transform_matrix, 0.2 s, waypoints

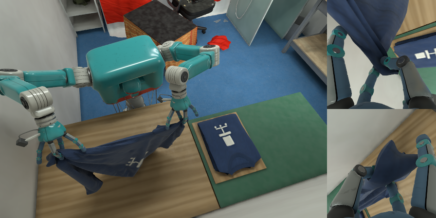R 516 -370 481, 64 -8 -76, -75 9 -65, 2, tips 0 -8 122, 77 0 122, 0 7 125, -75 0 122. L 537 109 406, 49 -5 -87, -87 -10 -48, 0, tips 0 7 121, 76 0 121, 0 -5 125, -76 0 122. Base. Camera 834 -116 1132, -46 20 -86, 41 91 0
right matrix: -0.125 -0.755 0.644 0.516 -0.992 0.094 -0.084 -0.370 0.003 -0.649 -0.761 0.481; gripper: 0.002; thumb: 0.000 -0.008 0.122; index: 0.077 0.000 0.122; middle: 0.000 0.007 0.125; ring: -0.075 0.000 0.122
left matrix: 0.063 -0.872 0.485 0.537 -0.994 -0.098 -0.048 0.109 0.089 -0.479 -0.873 0.406; gripper: 0.000; thumb: 0.000 0.007 0.121; index: 0.076 0.000 0.121; middle: 0.000 -0.005 0.125; ring: -0.076 0.000 0.122
base: 0.000 0.000 0.000

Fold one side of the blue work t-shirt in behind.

right matrix: -0.126 -0.732 0.670 0.517 -0.992 0.088 -0.090 -0.372 0.007 -0.676 -0.737 0.496; gripper: 0.000; thumb: 0.000 0.022 0.097; index: 0.076 0.000 0.122; middle: 0.000 -0.036 0.075
left matrix: 0.025 -0.837 0.547 0.545 -0.997 -0.064 -0.052 0.113 0.078 -0.544 -0.835 0.433; thumb: 0.000 -0.021 0.097; middle: 0.000 0.037 0.074
